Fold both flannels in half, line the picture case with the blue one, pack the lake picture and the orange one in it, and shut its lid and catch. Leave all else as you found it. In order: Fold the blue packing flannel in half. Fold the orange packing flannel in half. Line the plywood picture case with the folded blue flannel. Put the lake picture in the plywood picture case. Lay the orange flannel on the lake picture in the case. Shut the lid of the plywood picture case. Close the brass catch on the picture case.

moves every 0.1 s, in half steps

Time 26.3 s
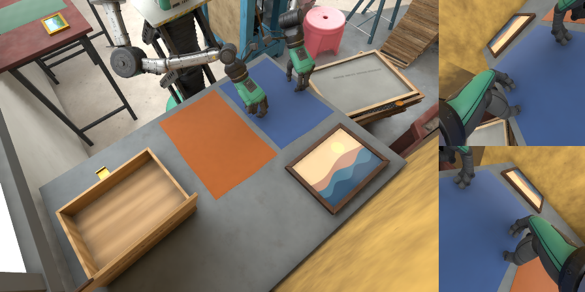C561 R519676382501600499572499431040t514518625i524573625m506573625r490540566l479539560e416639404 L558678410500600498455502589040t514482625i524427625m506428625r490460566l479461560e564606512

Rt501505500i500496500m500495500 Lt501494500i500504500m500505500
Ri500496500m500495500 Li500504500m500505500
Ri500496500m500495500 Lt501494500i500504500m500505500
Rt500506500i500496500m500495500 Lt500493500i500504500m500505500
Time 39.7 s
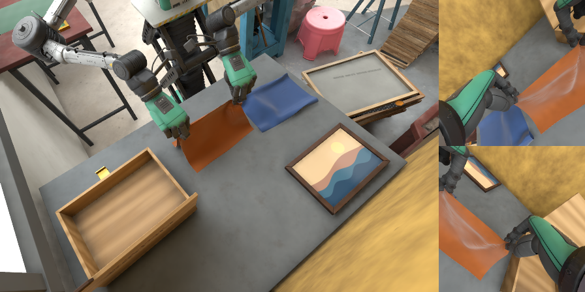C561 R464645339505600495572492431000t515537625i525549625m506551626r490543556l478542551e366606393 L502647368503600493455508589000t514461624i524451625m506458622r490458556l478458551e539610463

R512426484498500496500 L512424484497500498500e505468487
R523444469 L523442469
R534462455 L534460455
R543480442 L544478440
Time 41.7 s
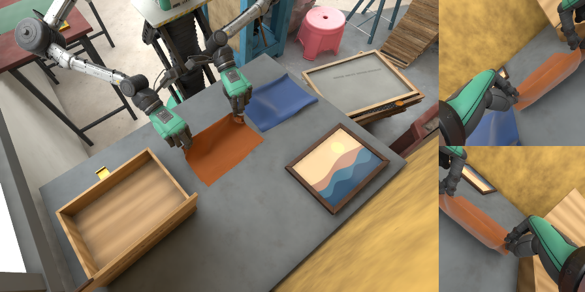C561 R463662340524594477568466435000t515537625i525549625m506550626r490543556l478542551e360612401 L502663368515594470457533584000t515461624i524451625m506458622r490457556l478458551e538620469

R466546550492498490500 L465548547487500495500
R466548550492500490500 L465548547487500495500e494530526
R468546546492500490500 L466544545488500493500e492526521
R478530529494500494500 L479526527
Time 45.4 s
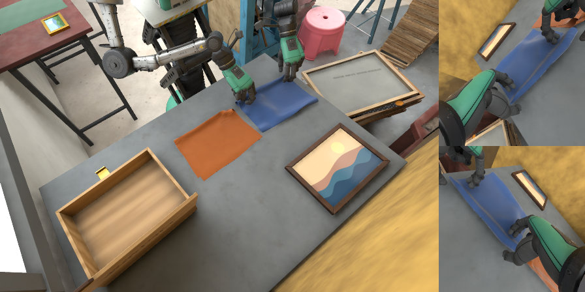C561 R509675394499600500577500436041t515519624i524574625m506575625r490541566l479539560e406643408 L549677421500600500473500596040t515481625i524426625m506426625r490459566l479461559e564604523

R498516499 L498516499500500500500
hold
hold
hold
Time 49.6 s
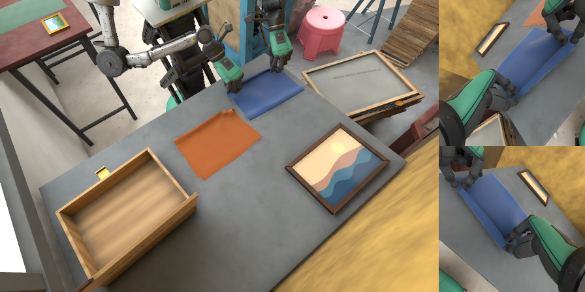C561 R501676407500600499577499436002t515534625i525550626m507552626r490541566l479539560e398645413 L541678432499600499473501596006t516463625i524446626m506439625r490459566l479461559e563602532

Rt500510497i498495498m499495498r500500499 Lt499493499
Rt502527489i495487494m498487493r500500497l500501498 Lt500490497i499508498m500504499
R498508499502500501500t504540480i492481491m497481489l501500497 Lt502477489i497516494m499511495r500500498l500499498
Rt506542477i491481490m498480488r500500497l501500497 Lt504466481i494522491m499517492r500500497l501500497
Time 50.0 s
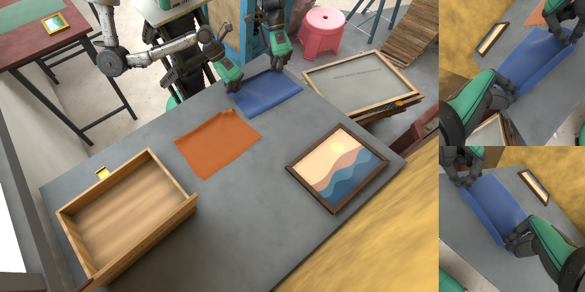C561 R501676407500600500577500436000t514537625i525547625m506549625r490541564l479539557e398645413 L541678432499600499473501596000t515455623i526447626m506444623r490459565l478461558e563602532

Rt506541478i492483491r500500497l501500498 Lt505465480i493522490m499515492r500500497l501499497
Ri492483491r500500497l500500498 Lt505468481r500500497l501499498
Rr500500497l500500498 Lr500500497l500500498
Rr500500497l500500498 Lt506468481i493521490m499514493r500500497l500500498
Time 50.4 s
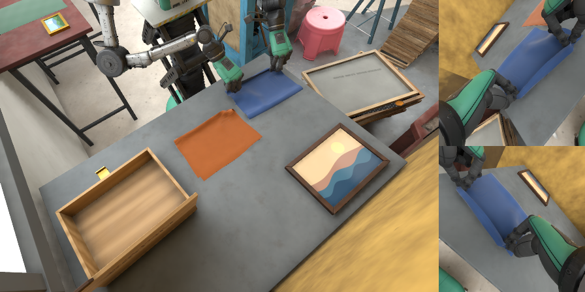C561 R501676407500600500577500436000t514538625i524547625m506549625r490540560l479539554e398645413 L541678432499600499473501596000t514453622i525448626m507445623r490459561l479460555e563602532

Rl500501498 Lr500500497l500500498
Rr500501497l500501498 Ll500499498
Rl500501498 Li493522490r500499497l500499498
Ll500499498
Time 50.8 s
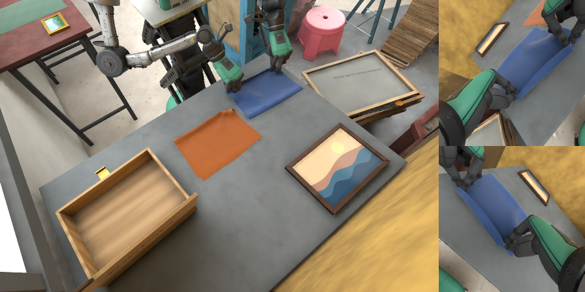C561 R501676407500600500577500436000t514538625i524547625m506549625r491541557l479540552e398645413 L541678432499600499473500596000t515453623i525448626m509445623r490459558l479459553e563602532

Rr499501499l500501499 Lt505467480
Lr499499499l500499499
Rr499501499 Lm496514492
Rr500501499 Lr499498499
Li493522489
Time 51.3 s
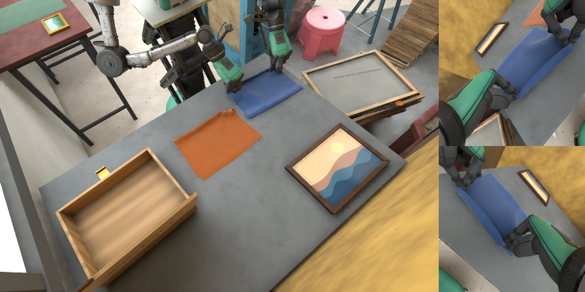C561 R501676407500600500577500436000t514538625i524547625m506549625r490542556l478541551e398645413 L541678432499600499473500596000t514452622i524449626m505445623r490458556l478458551e563602532

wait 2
L502508504t506468481
R498506499 L501508503
R500504500 L501506503
R501494498 L502496501
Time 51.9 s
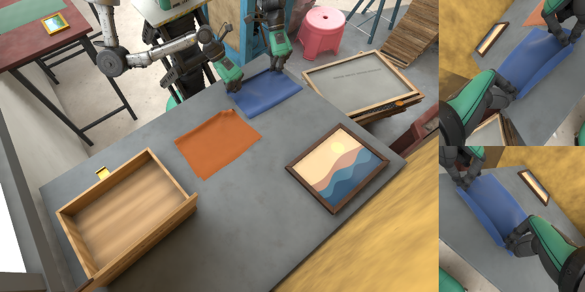C561 R501676407500600500577500436000t514538625i524547625m506549625r490543556l478541551e398645413 L541678432499600499473500596000t514452622i525448626m504445623r489457556l478458551e563602532

R503482495 L504484498
R506462490 L507462492498500499500
R507444488498500499500 L509444489
R510430483496500495500e520488477 L510430483497500498500
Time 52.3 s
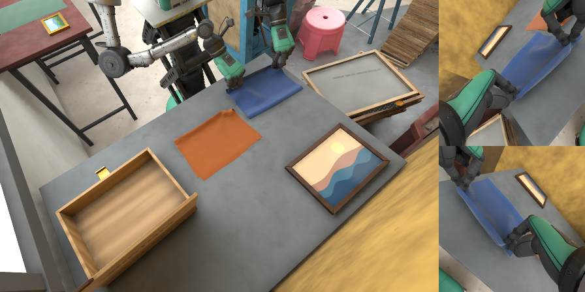C561 R502669405500600500577500436000t514538625i524547625m506549625r490543556l478541551e401644412 L542671431500600499473501596000t514451622i525448626m504445623r489457556l478458551e564600532

R512428479496500495500 L511426481495500497500
R508452486 L509454489497500498500
L503484495
hold
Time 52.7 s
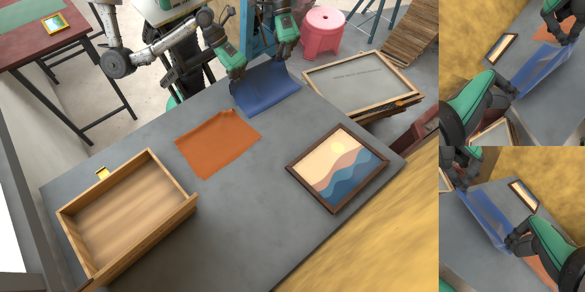C561 R504659403502600498577497436000t514538625i524547625m506549625r490543556l478541551e405642408 L544661428501600497473503596000t514451622i525449626m504445623r489457556l478458551e565597533

L500500500
hold
hold
R506464490498500496500 L507464492496500500500
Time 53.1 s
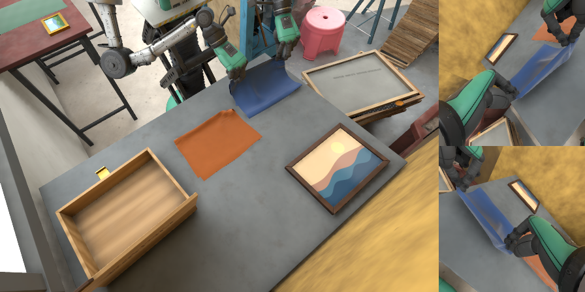C561 R504658402502600498577497436000t514538625i524547625m506549625r490543556l478541551e404642408 L544660428501600497473504596000t514451622i525449626m504445623r489457556l478458551e565597533

R514428480496500495500 L513428482494500499500
R517414475494500494500 L516414477492500498500
R516418472496500495500 L518418473492500498500
R521420468496500495500 L521420468
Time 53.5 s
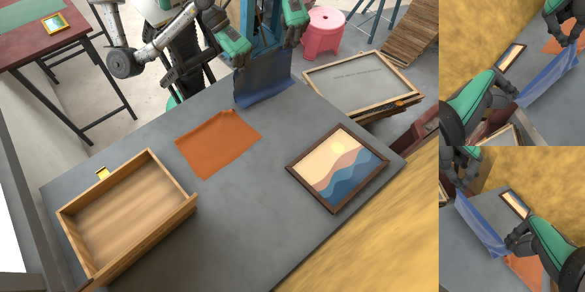C561 R508640397507600494576491436000t514538625i524547625m506549625r490543556l478541551e412639404 L547642422502600491473510596000t514451622i525449626m504446623r489457556l478458551e565593532

R524424463498500496500 L524422463497500498500e509480473
R528428456499500497500 L527428458
R531434451499500497500 L530434453497500498500
R533448448497500498500 L533448448496500500500
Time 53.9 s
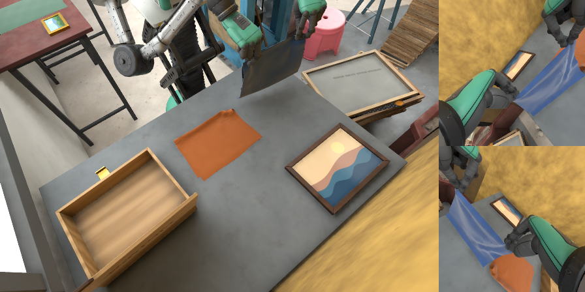C561 R514625387509599493576489436000t514538625i524547625m506549625r490543556l478541551e422633399 L554627413503599489473512596000t514451622i525449626m504446623r489457556l478458551e567590525

R535462444497500498500 L538460443496500500500
R538474439498500496500 L540474440496500500500
R537484441496500495500e517476482 L539484442495498497500
R522492462 L524492463
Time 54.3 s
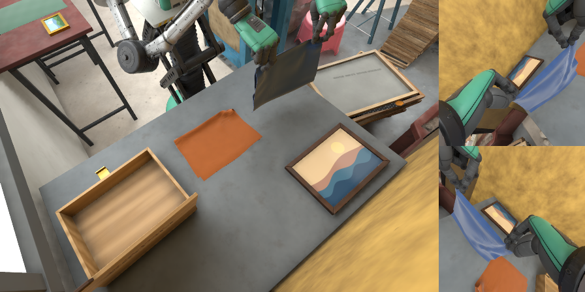C561 R522620376510599491576486437000t514538625i524547625m506549625r490543556l478541551e429626395 L561622401503599487473514595000t514451622i525449626m504446623r489457556l478458551e568590514

L509496489498500499500
R500498500
hold
L499500502
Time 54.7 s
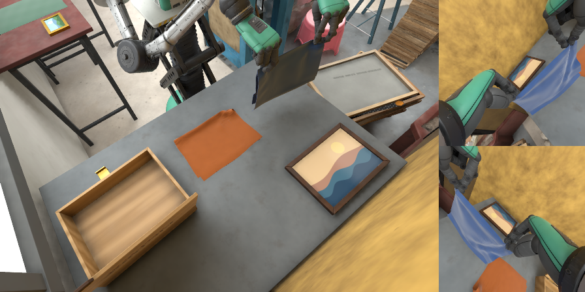C561 R523620374511599490576485437000t514538625i524547625m506549625r490543556l478541551e429625394 L562622400504599486473515595000t514451622i525449626m504446623r489457556l478458551e568590513

hold
R498502499
R498502499
hold
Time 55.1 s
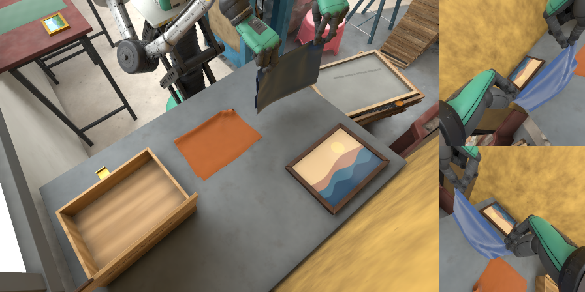C561 R522620374511599490576485437000t514538625i524547625m506549625r490543556l478541551e429626394 L562622400504599486473515595000t514451622i525449626m504446623r489457556l478458551e568591513

hold
hold
hold
hold
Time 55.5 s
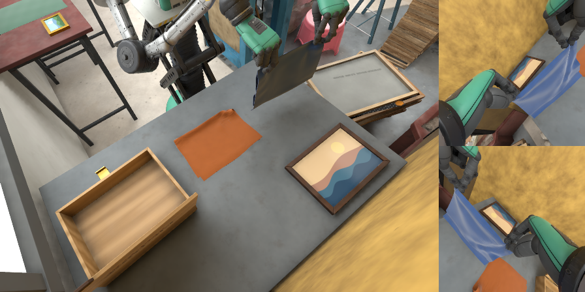C561 R522620374511599490576485437000t514538625i524547625m506549625r490543556l478541551e429626394 L562622400504599486473515595000t514451622i525449626m504446623r489457556l478458551e568590513

R460492486 L460494488500498500500e499496481
R422486471501496498500 L419488476500496500500e498496457
R406484463501494498500 L400484469501496498500e495496441
R405486460 L400484469501496498500e492498435
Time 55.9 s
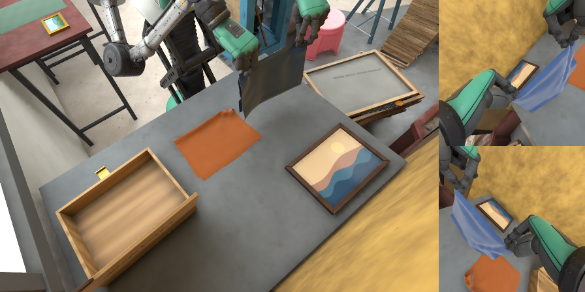C561 R507618368512599491577485439000t514538625i524547625m506549625r490543556l478541551e418627392 L546619395504599486471515594000t514451622i525449626m504446623r489457556l478458551e568590505

R408484462502496501500 L404486469500496500500e488498430
R412484464502494501500 L408488471500496500500e483498427
R412484464 L405484472500496500500e477494424
R415486466499496502500 L410486475500496500500
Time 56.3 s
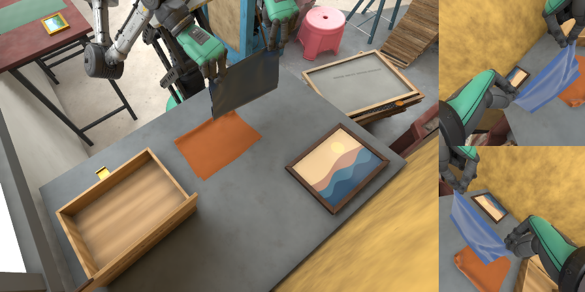C561 R490615361512599491579485441000t514538625i524547625m506549625r490543556l478541551e402627391 L528617389505599486468515594000t514451622i525449626m504446623r489457556l478458551e564589489

R447490480 L445492484
R482496494 L481496493
R502498501
hold
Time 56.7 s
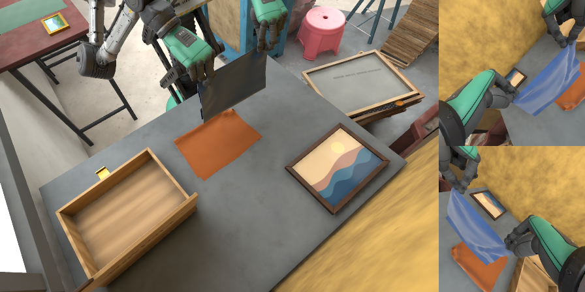C561 R483614359512599491580485442000t514538625i524547625m506549625r490543556l478541551e396627392 L521616387505599486467515593000t514451622i525449626m504446623r489457556l478458551e561589483

hold
hold
L497500501
R497498501
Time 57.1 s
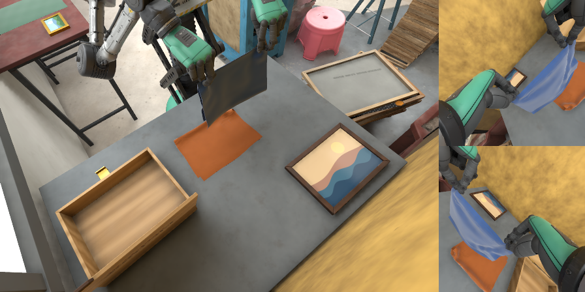C561 R483614358512599491580485442000t514538625i524547625m506549625r490543556l478541551e397626391 L520616387505599486467515593000t514451622i525449626m504446623r489457556l478458551e561589484

hold
hold
hold
hold
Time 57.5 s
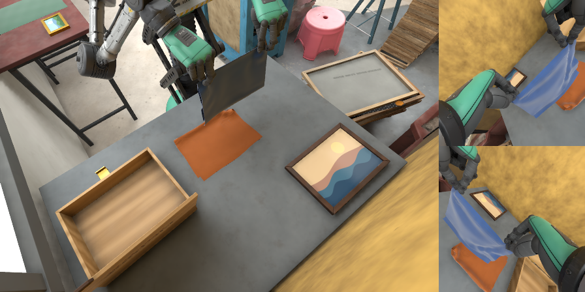C561 R483614359512599491580485442000t514538625i524547625m506549625r490543556l478541551e397626391 L521616387505599486467515593000t514451622i525449626m504446623r489457556l478458551e561589484

B501498498
B505489489
B511476476
B517463463
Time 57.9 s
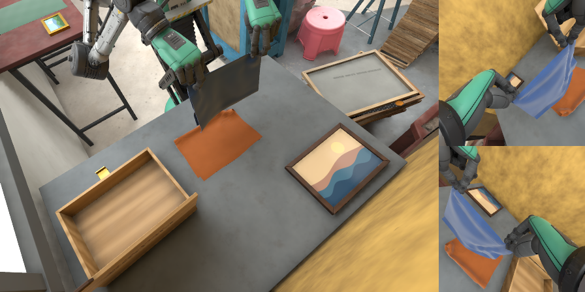C561 R474613352511599489577485438000t514538625i524547625m506549625r490543556l478541551e391626389 L513615379504599485472516595000t514451622i525449626m504446623r489457556l478458551e559589475

L488502484503498499500 B522453454
B524448450
B523449450
B520455454
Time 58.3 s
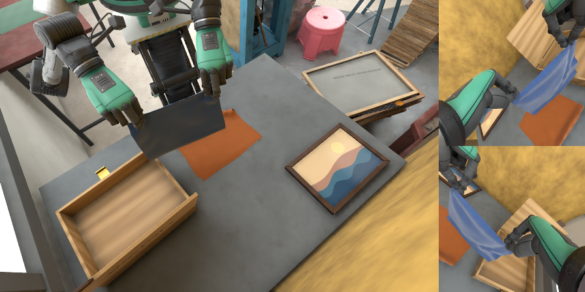C561 R439615326510599489567485427000t514538625i524547625m506548625r490543556l478541551e365626377 L482616346502599486485514598000t514451622i525449626m504446623r489457556l478458551e544589438

R503494510 B516464463
R505494510500500500500 Li493521490 B511476475
B505489489
hold
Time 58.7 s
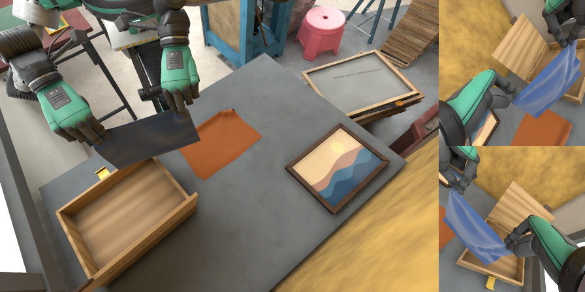C561 R424614318510599489562485423000t514538625i524547625m506548625r490543556l478541551e350627373 L468616336502599486491514599000t513451622i524449626m504446623r489457556l478458551e533589419

hold
hold
hold
hold
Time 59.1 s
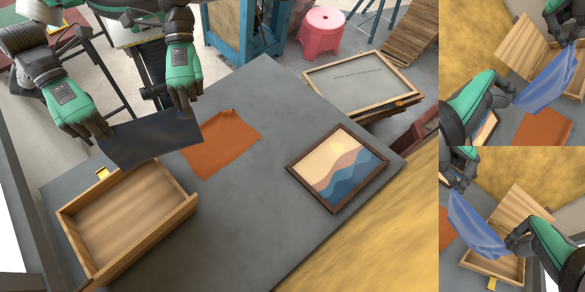C561 R426614320509599489562485423000t514538625i524547625m506548625r490543556l478541551e351626373 L470616337501599485491515599000t513451622i524449626m504446623r489457556l478458551e534589420

hold
hold
hold
hold
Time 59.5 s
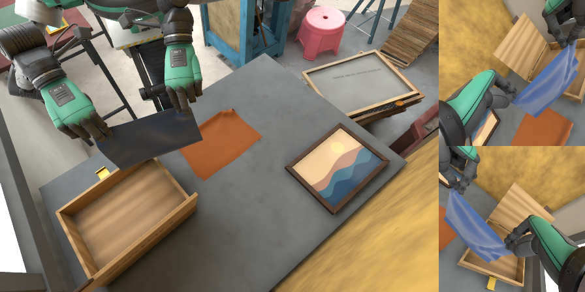C561 R426614320509599489562485423000t514538625i524547625m506548625r490543556l478541551e351626373 L469616337501599485491515599000t513451622i524449626m504446623r489457556l478458551e533589420

hold
R498508499e496504499 L498508499e495532496
R501524498e491518495 L498524499e488578490
R501542498e490532493 L500542500e481610486
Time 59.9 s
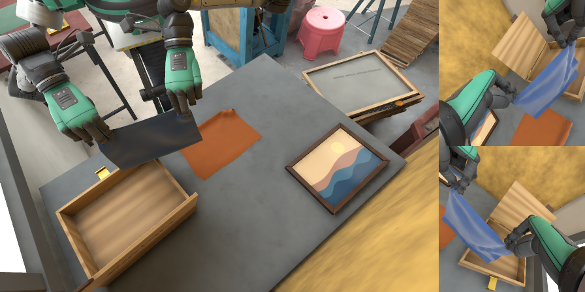C561 R426618319509599489562485423000t514538625i524547625m506548625r490543556l478541551e350628373 L469619337501599485491515599000t513451622i524449626m504446623r489457556l478458551e532596419

R501548498502500501500e490540491 L501550498e478618488
R500542500e490538491 L501544498e475610487
R499530502e491534487 L500532500e475596485
R499512502498500499500e491518489 L499514504e472572488
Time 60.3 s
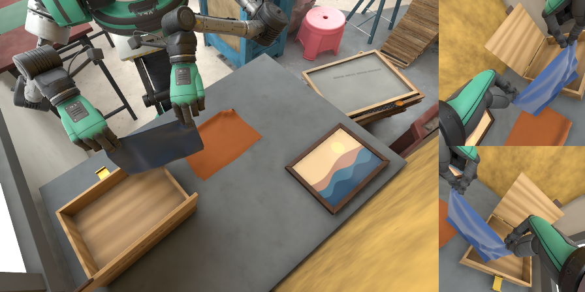C561 R426627319509599489562486423000t514538625i524547625m506548625r490543556l478541551e348636371 L470628337501599486491514599000t513451622i524449626m504446623r489457556l478458551e527620416

Re493502496 L499500504e479540494
Le490510499
R499500504
hold
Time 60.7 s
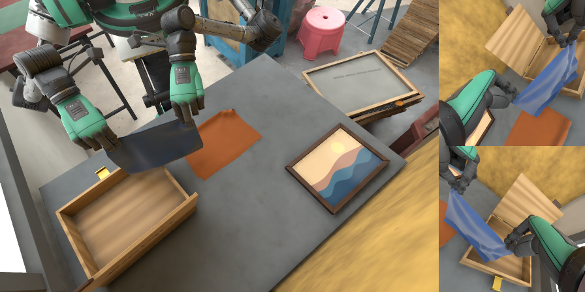C561 R426626320509599489562485423000t514538625i524547625m506548625r490543556l478541551e347636370 L469628337501599485491515599000t513451622i524449626m504446623r489457556l478458551e524626416

hold
hold
hold
hold
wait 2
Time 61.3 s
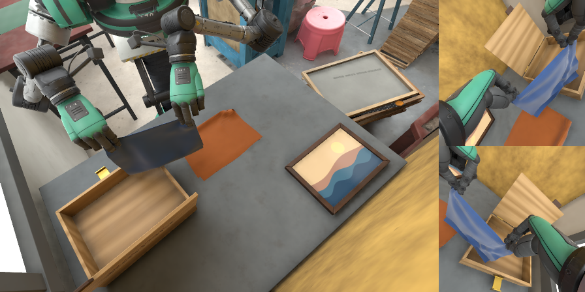C561 R426626320509599489562486423000t514538625i524547625m506548625r490543556l478541551e347636370 L469628337501599485491515599000t513451622i524449626m504446623r489457556l478458551e524625416

hold
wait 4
R490490456500492500500 L484490467500494500500
R481482410500484500500 L469480433500486500500
R476478392501482498500 L461476416501482498500
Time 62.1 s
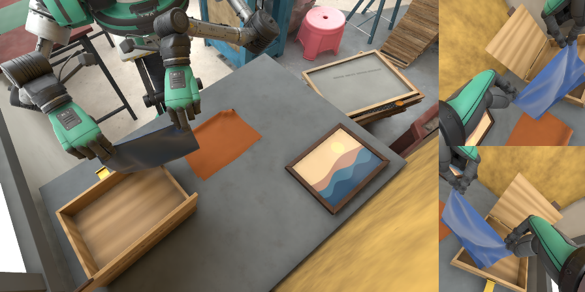C561 R424624311509599489567486427000t514538625i524547625m506548625r490543556l478541551e348634368 L466626331501599486486514598000t513451622i524449626m504446623r489457556l478458551e519623409

R474478391501482498500 L461478417499482498500e448442442
R476476394498482499500 L462476421498482499500e446436448
R477474396498482499500 L466474422498482501500e434446453
R479476397498482499500 L464476421498482499500e423450456
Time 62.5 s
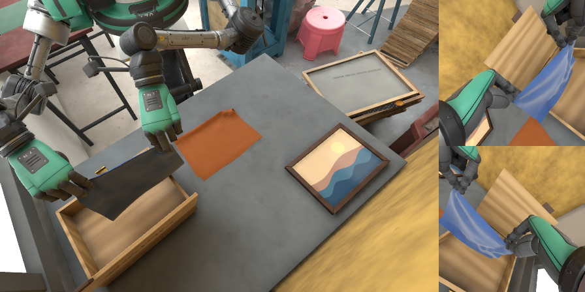C561 R419619288511599492576486437000t514538625i524547625m506549625r490543556l478541551e355625360 L458621313504599487473514595000t514451622i524449626m504446623r489457556l478458551e506611398

R477478396498482499500 L464478421498482499500e425434463
R481488405498484499500 L470486429496482499500e437428474
R486498423497486497500 L481498441496484499500m501514493e445436483
R495522445495492496500 L494522455492490498500e469464491
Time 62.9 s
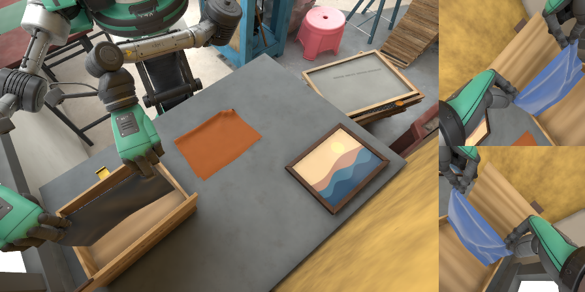C561 R416617268514599493583485447000t514538625i524547625m506549625r490543556l478541551e365612352 L451619297507599487462515591000t514451622i524449626m504446623r489457556l478458551e491597391

R504542457493496494500 L503542466488496497500e492486498
R508558471492500492500 L508558477488500497500e510500501
R506566485492500492500 L510564486488500497500e518504503
R500568500493500494500 L504568499e518508503
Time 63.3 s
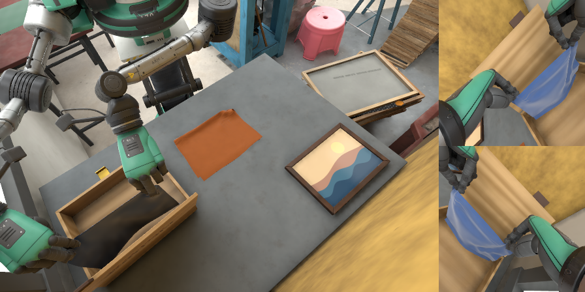C561 R417629261519598489583478449000t514538625i524547625m506549625r490543556l478541551e367615352 L452630292510597479461523589000t514451622i525449626m505446623r489457556l478458551e491596391

R492560508497500495500 L495564509496500499500e513516504
R482558520499500498500 L486560521e510524503
R475554528 L477556529
R469550535501500502500 L471554536502500501500
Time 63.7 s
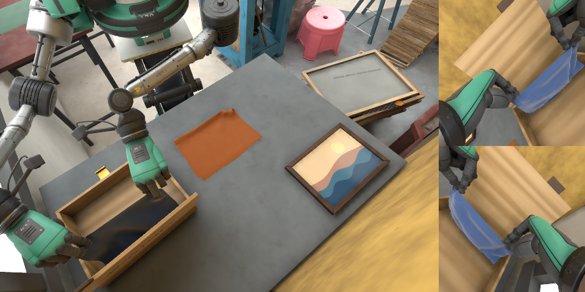C561 R414642264521597487582475449000t514538625i524547625m506549625r490543556l478541551e362625358 L449643295510597478461525589000t514451622i525449626m505446623r489457556l478458551e493600392

R466548538505500505500 L466550538506500502500
R466546540505500505500 L466546538508500502500
R466544540504498507500 L466544538507500504500
R466542540506498508500 L466542540507500504500
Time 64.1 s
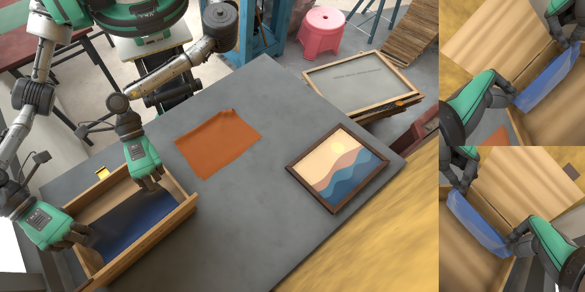C561 R407652273517598489583480448000t514538625i524547625m506549625r490543556l478541551e353633364 L442654304508598482461520590000t514451622i525449626m505446623r489457556l478458551e492605393

R466540540507500506500 L468542539509500505500
R466542540505500505500 L466544538510500503500
R466542540504500507500 L466542538508500502500
R464542540506500508500 L466542540507500504500
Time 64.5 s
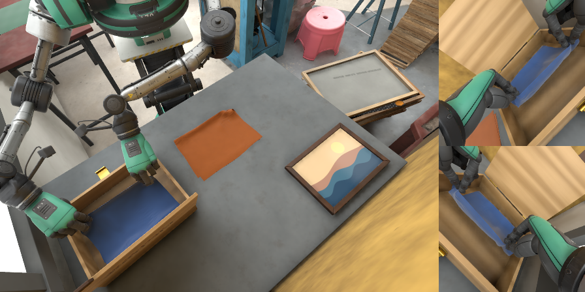C561 R399662281512599492584486448000t514538625i524547625m506549625r490543556l478541551e345637372 L435663312506599488461514591000t514451622i525449626m505446623r489457556l478458551e490611393

R467538537505498505500 L469540537507500504500
R479524523503498503500 L481524524
R493508509501500502500 L494508507
hold
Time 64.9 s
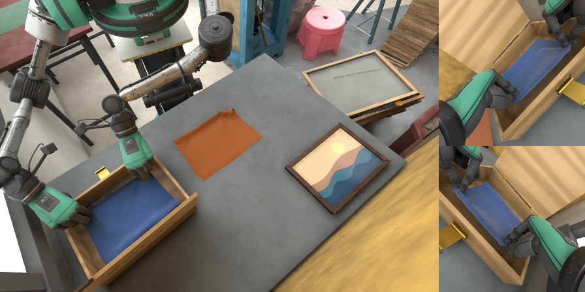C561 R395667287509599495585489448000t514538625i524547625m506549625r490543556l478541551e341639376 L430669318504599491460510591000t514451622i525449626m505446624r489457556l478458551e489614394

hold
hold
hold
R500498500
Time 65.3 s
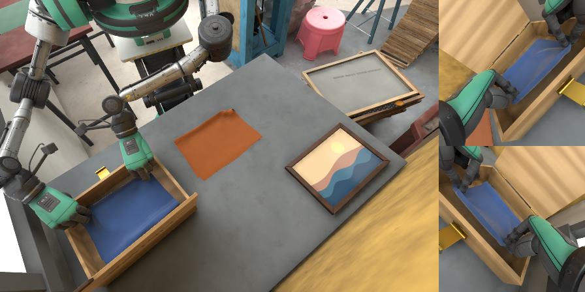C561 R395667287509599495585490448000t514538625i524547625m506549625r490543556l478541551e341639376 L430669317504599491460510591000t514451622i525449626m505446624r489457556l478458551e488614394

L502498501
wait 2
R500496500 L502496501
R500494500t505529486i496491495m499490492r500499502l500499501 L501494502t504481489i496512494m500507495r500501502l500501501
R500494500t502505496i500508500m500507498r500498506l501499503 L499494502t502506500i499496499m501494500r500501504l501502505
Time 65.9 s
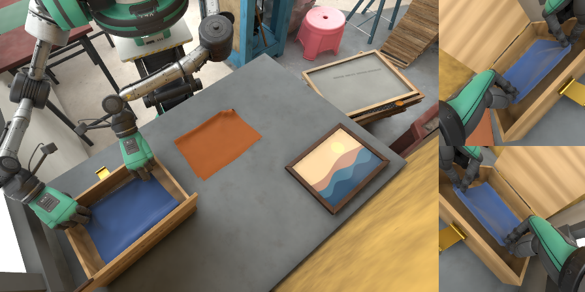C561 R395667286509599495585490448000t514538625i524548625m505549625r490542556l478541551e341639376 L430668317504599491460510591000t514451622i525449626m505446623r490457556l478458551e489614394

R500494500t501488500i500519501m501517500r500497506l501498507 L500496500t501523503i500485501m501486502r501503507
R499494502t501483501i500517501m502519501r500499507 L500494500t501527503i498486499m501485502r500502507
R499490502i499515500m501515501 L500488500t500522502i499486499r500501505l500500502
R500466500t500493500i499507499m500506500r500501503l500500502 L499464502t500508500i499494499m500497500r500500502l500500502
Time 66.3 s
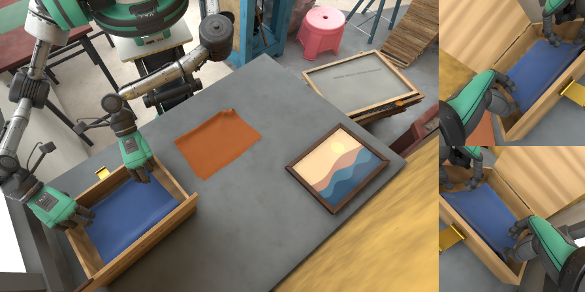C561 R395665287509599495585490448028t515525625i524567626m506569625r490540564l479539558e341638376 L430667317504599491460510591028t515475625i523433625m506430625r490460564l478460556e489613394

R502438501t500499500i500503500m500501500 L499440502t500501500i500498500r500500502
R503426503m500499500r500500501l500500501 L501428502l500500502e508466494
R504430507502502499500i500499500 L507432506500498500500e512466495
R512444516507512498500i500499500 L515446513500494506500t500499500e525476501
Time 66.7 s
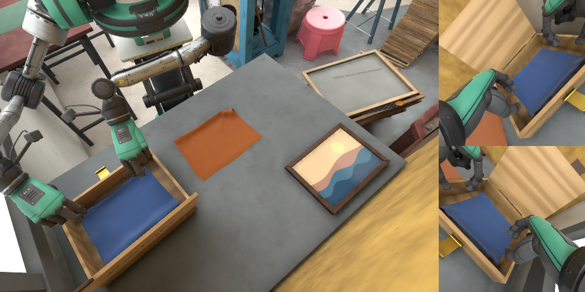C561 R395651287509599495584490447031t515524625i524570625m506570625r490540566l479539559e340634373 L431653318504599490460510591031t515476625i523431625m506430625r490460566l478460559e491607393

R520462524512524495500 L526462518503490513500l501501501e542482507
R528476535514530494500 L539474525502488515500e553492513
R532486542514530494500 L543486531502488515500e559504519
R533490545514530494500 L543490533501488517500e557510520
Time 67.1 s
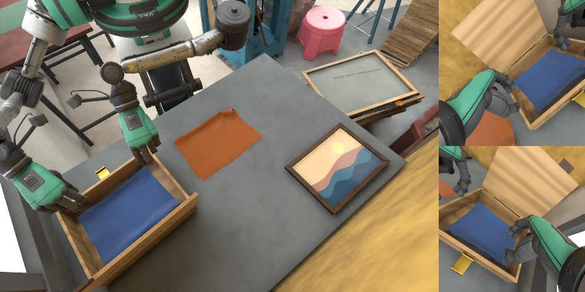C561 R401645295513599503572493431030t515524625i524569625m506570625r490540566l479539559e339635375 L438647323494599491452505587030t515476624i523431625m506430625r490460566l479461560e502605395

R532490542517532492500 L543492531501488517500
R532492542517532492500 L543494531502488515500
R532492542517532492500 L543492531504488516500
R531492544516532494500 L541492530503488518500
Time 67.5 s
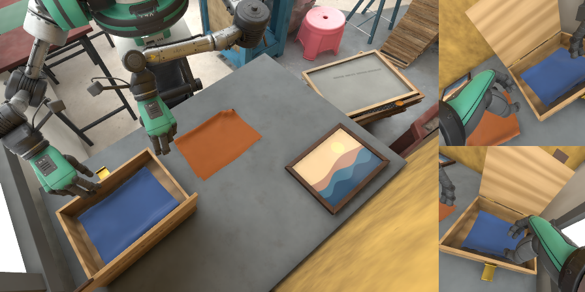C561 R408643304520597511553499415030t515524625i524569625m506570625r490540566l479539559e339638377 L447645330483598491444497583030t515476624i523431625m506430625r490460566l479461560e513608400

R531492544516532494500 L541494530501486517500
R532492542516532494500 L543492533501486517500
R532492542517532492500 L543492533502488515500e546506536
R531492544517530492500 L543492531502488515500e546504538
